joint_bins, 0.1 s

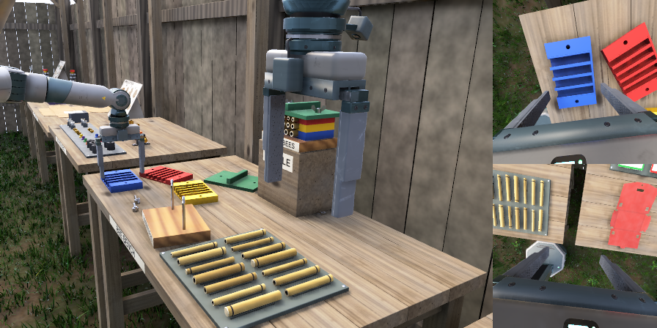R joints -21 133 25 117 126 -72 38, 482 -360 322, 0 0 -100, 0 -100 0, 128. L joints 76 78 -87 74 -90 79 -95, 522 706 45, 0 0 -100, 100 -3 0, 128. Torso joints 712. Base. Camera 159 -754 495, 49 82 -28, 86 -51 2

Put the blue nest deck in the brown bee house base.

128 128 128 128 128 128 128 255 128 127 128 122 129 128 123 255 128 128 128 128
